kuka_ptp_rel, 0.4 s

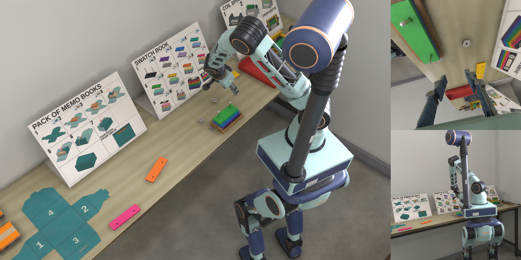R joints -51 41 -32 115 -22 31 114, 490 49 102, 22 -47 -85, 93 36 4, 55. Torso joints 384. Base. Camera -588 758 1292, 59 -29 -76, -45 -89 -1

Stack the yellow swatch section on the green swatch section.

PTP_REL {A1 12.91, A2 9.31, A3 3.63, A4 -17.56, A5 3.34, A6 4.63, A7 -8.45}
